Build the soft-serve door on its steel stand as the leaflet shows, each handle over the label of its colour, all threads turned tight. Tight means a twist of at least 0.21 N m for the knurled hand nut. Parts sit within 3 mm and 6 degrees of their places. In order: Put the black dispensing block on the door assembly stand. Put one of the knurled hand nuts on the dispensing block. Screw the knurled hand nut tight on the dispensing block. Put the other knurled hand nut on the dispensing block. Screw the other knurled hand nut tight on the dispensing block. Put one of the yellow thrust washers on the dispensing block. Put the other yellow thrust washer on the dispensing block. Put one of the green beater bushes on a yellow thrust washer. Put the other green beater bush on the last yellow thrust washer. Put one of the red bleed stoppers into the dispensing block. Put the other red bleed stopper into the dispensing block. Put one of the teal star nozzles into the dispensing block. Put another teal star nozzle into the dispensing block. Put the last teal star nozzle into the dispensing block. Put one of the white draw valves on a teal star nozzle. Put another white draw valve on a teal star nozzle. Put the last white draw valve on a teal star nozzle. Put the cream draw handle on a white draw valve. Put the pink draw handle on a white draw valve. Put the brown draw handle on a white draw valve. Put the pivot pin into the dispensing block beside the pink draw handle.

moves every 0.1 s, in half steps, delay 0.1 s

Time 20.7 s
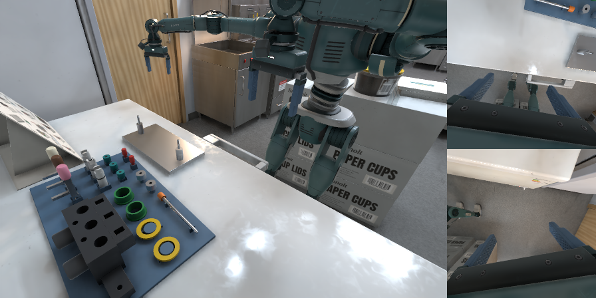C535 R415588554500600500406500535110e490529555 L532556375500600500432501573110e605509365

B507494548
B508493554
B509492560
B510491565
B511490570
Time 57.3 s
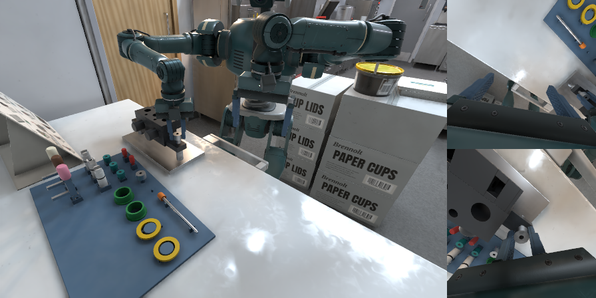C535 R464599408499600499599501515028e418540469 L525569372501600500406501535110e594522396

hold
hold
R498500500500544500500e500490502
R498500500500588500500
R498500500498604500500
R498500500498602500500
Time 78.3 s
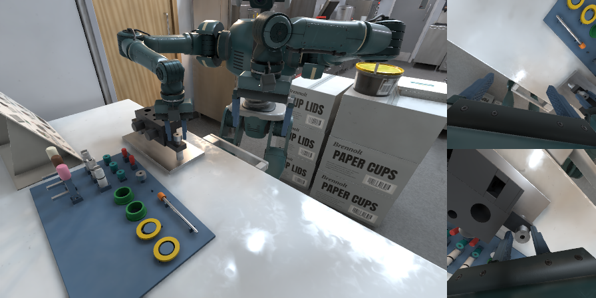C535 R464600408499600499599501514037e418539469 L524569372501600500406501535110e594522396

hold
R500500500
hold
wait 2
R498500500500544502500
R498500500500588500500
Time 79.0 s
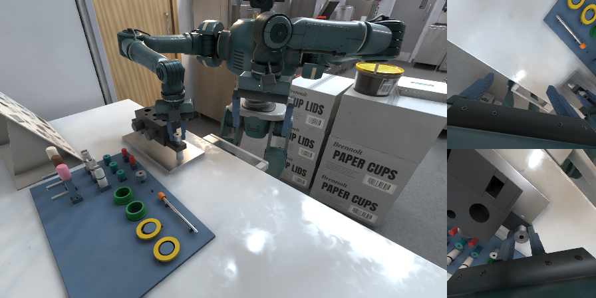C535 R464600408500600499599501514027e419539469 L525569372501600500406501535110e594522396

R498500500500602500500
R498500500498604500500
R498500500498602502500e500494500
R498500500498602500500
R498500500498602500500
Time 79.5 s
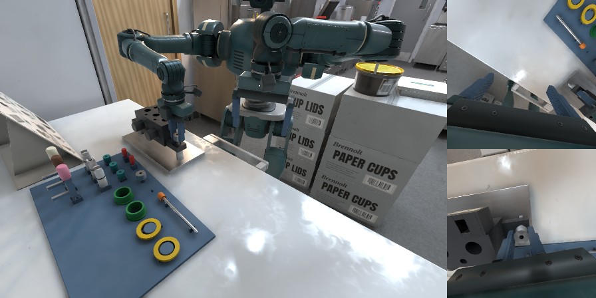C535 R464600408499600499572500430027e419539468 L525569372501600500406501535110e594522396

R498500500500602500500
R498500500500602500500e500496500
R498500500498602500500
R500500500498602500500
R498500498498604500500e500492502
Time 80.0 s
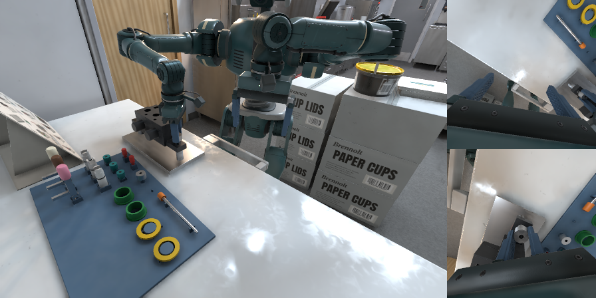C535 R464600409499600499482499402026e419539468 L525569372501600500406501535110e594522396

R498500498498602500500
R498500498498602502500
R498500498496602501500
R498500498496602501500
R498500498498602502500
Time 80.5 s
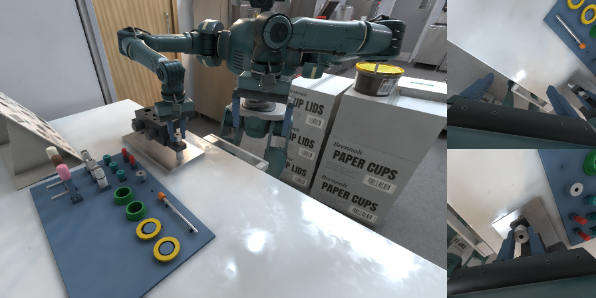C535 R464600409499600500408499461026e419538468 L525569372501600500406501535110e594522396

R496500497498602502500
R496500497498602502500e500490502
R496500497498602502500
R496500497498604502500
R496500497498604502500
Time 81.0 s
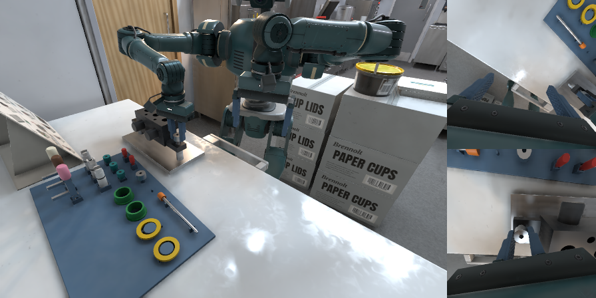C535 R464600409500600500416500554026e419537468 L525569372501600500406501535110e594522396

R496500497497602504500
R494500497497602504500
R494500499500604502500e500494500
R494500499500602502500
R494500499498604502500
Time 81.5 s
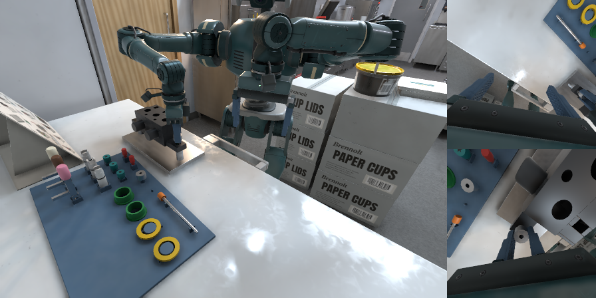C535 R464600408500600500498500600026e419537468 L525569372501600500406501535110e594522396

R496500499498598502511e500492502
R496500499500562500500
R498500500500522500500
hold
hold
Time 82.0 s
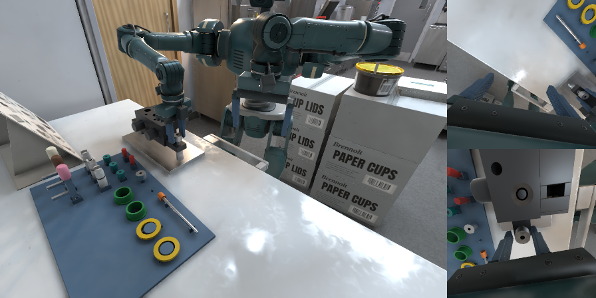C535 R464600408499600499560501580037e419536468 L524569372501600500406501535110e594522396

hold
R500500500500456500500
R500500500500412500500
R500500500502400500500
R502500500502398500500
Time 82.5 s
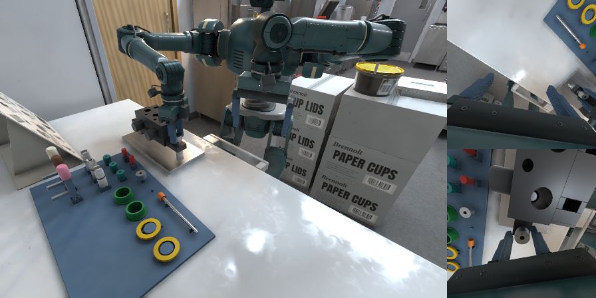C535 R463600408499600499521501598037e419536468 L524569372501600500406501535110e594522396

R502500500500398500500
R500500500500396500500e500500500
R500500500502398500500
R500500500500406500500
R500500500500442500500
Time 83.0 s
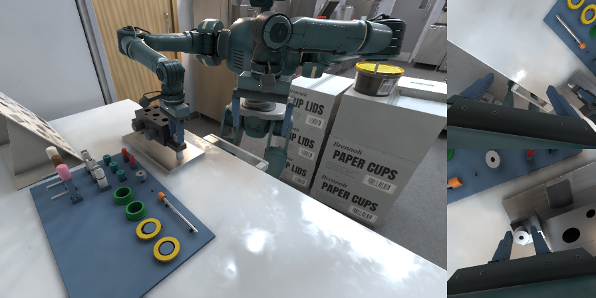C535 R464600408499600500431499573037e419537468 L524569372501600500406501535110e594522396

R500500500500480500500
hold
R500500500500500500463
hold
hold
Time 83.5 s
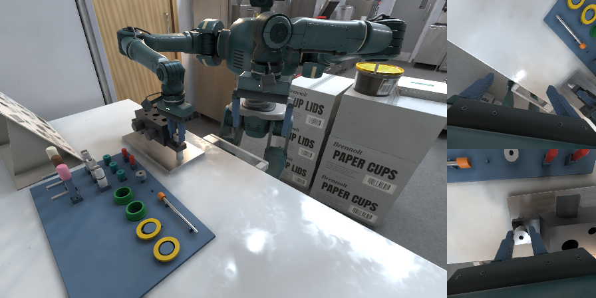C535 R464600408499600499420500560029e419538468 L525569371501600500406501535110e594522396

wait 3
R498500502500504502500
R498500502500506502500
hold
hold
R498500500500526500500
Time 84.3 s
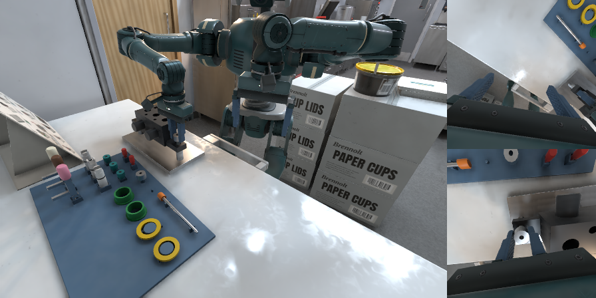C535 R464600408499600499421500561028e419538468 L525569371501600500406501535110e594522396

R498500500500544500500
R498500500500532500500
hold
hold
R500500502502524500500e502492498
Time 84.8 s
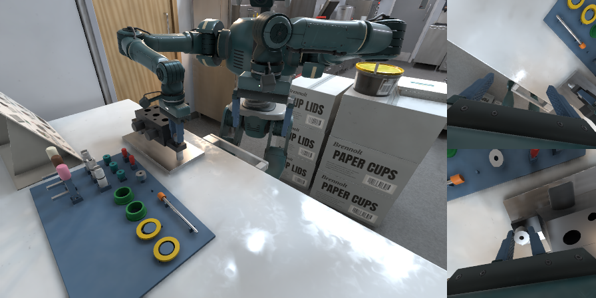C535 R464600408499600499435500576028e419538468 L525569371501600500406501535110e594522396

R500500502500542500500
R498500500500530500500
hold
hold
R498500500500520502500
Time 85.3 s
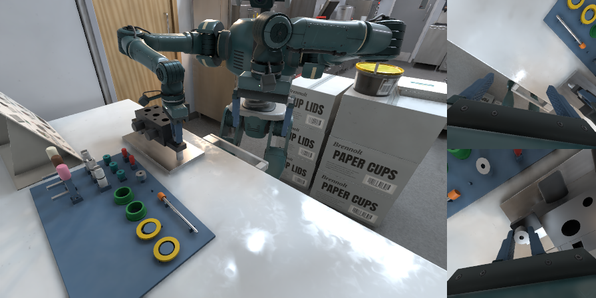C535 R464600408499600499452500588027e419537468 L525569372501600500406501535110e594522396

R498500500500538502500
R500500502500530500500
hold
hold
R500500500500524500500
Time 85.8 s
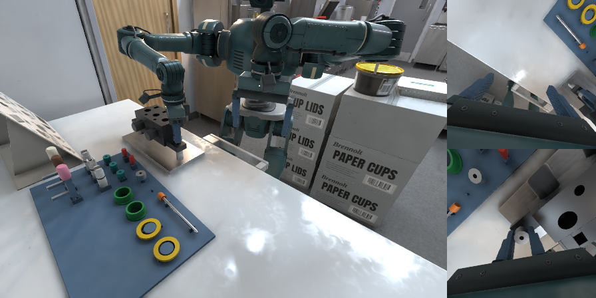C535 R464600408499600499469501595027e419537468 L525569371501600500406501535110e594522396

R500500500500544500500
R500500500500532500500
hold
hold
R500500500500524500500
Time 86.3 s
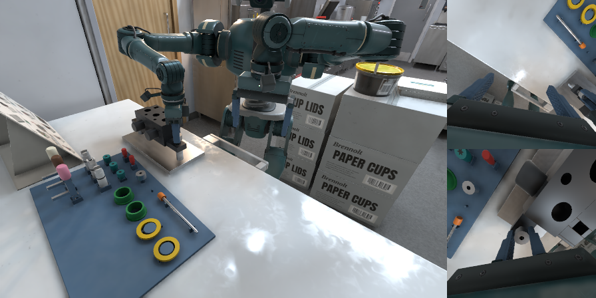C535 R463600408499600499489501599028e419537468 L524569372501600500406501535110e594522396

R502500500500542500500
R500500500500532500500
hold
hold
hold
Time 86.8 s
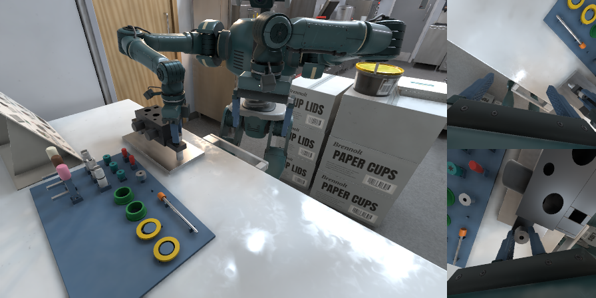C535 R464600409499600499509501600028e419537468 L525569372501600500406501535110e594522396

hold
R500500500500522500500
R500500500500542500500e500490502
R500500500500530500500
hold
R500500498
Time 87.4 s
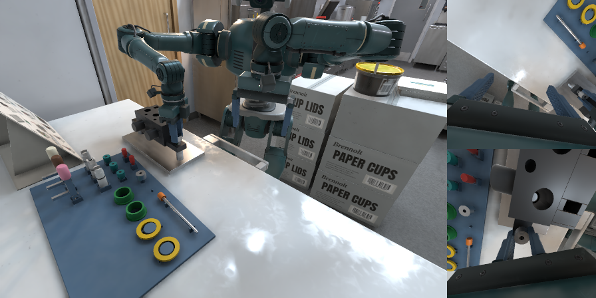C535 R464600409499600500529501596027e419536468 L524569372501600500406501535110e594522396

hold
R500500498500502500500
R500500498498522500500
R500500498498538500500
R500500498500530500500
hold
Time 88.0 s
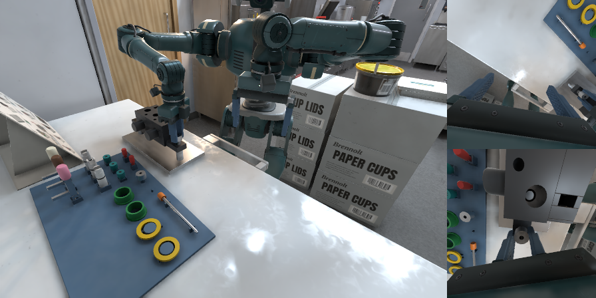C535 R464600409499600500542501591027e419536468 L525569372501600500406501535110e594522396

hold
R498500498498504500510
hold
R500500500
hold
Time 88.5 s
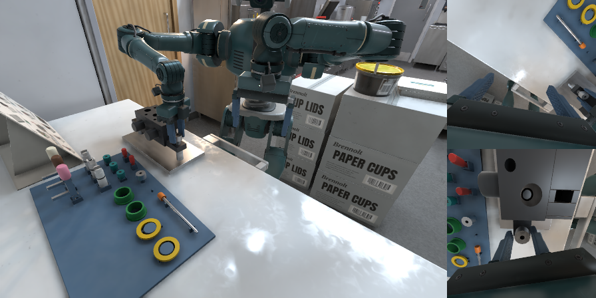C535 R464600408499600499547501588037e419536468 L524569371501600500406501535110e594522396

hold
hold
R500500500502456500500
R500500500502412500500
R500500500500400500500
R500500500500398500500
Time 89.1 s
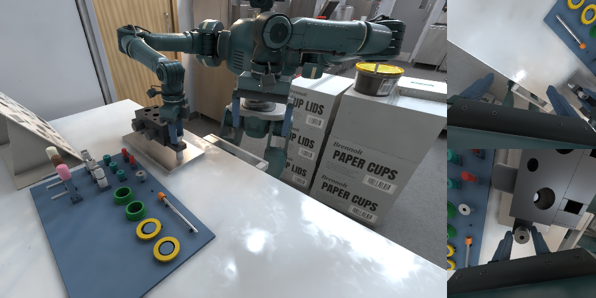C535 R464600408499600500517501599037e419537468 L525569372501600500406501535110e594522396

R500500502502398500500e500498500
R500500500502398500500
R500500500500398500500
R500502500500406500500
R500500500500442500500
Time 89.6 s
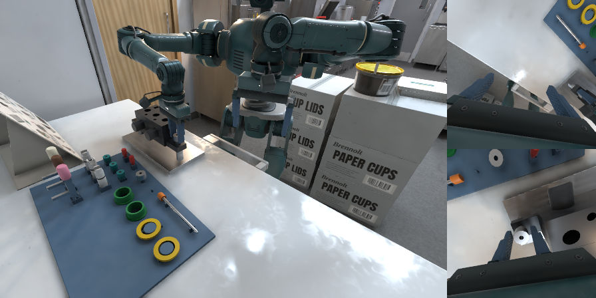C535 R464600408499600499428500569037e419537468 L525569371501600500406501535110e594522396

R500500500500480500500
R500500500
R500500500500500500463
hold
hold
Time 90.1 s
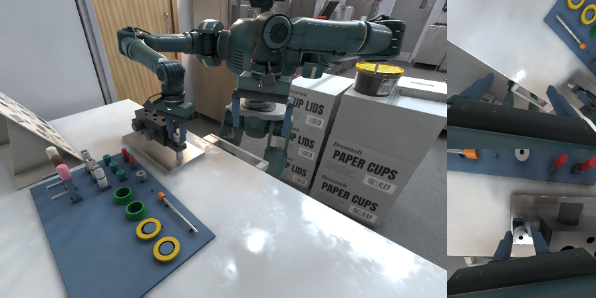C535 R464600409499600499412499547033e419538468 L525569372501600500406501535110e594522396

hold
hold
hold
R498500500500524500500
R498500500500542500500
R498500500500532502500
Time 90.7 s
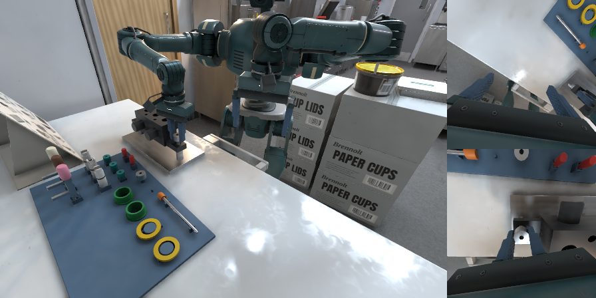C535 R464600408499600499415500553028e419538468 L525569371501600500406501535110e594522396

hold
hold
R498500502500524500500e500490502
R498500502500542500500
R498500502500532500500
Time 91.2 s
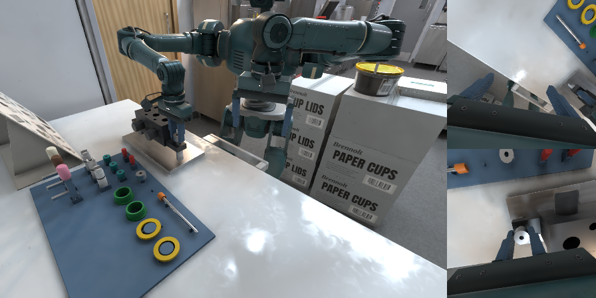C535 R464600408499600499427500569029e419537468 L525569371501600500406501535110e594522396

hold
hold
R500500502502522500500
R500500502502540500500
R498500500500530500500
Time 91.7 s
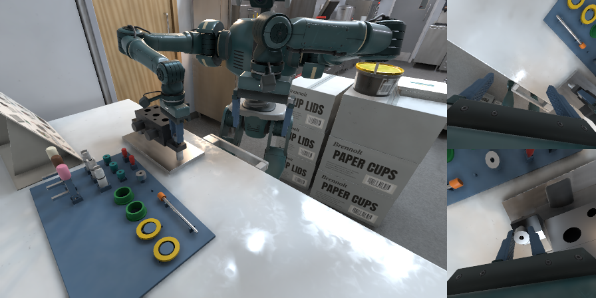C535 R464600408499600499443500582028e419537468 L525569371501600500406501535110e594522396

R498500500
hold
hold
R500500500500520502500
R500500500500540502500
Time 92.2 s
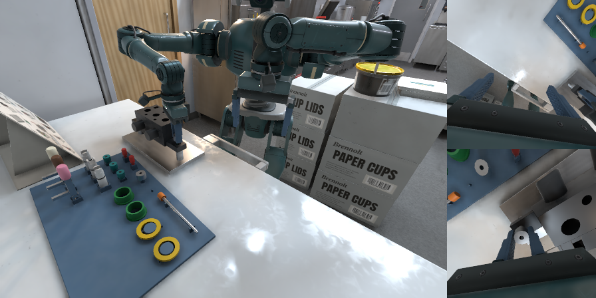C535 R464600408499600499455500589026e419537468 L525569372501600500406501535110e594522396

R500500500500532500500
hold
hold
R500500500500524500500
R500500500500544500500
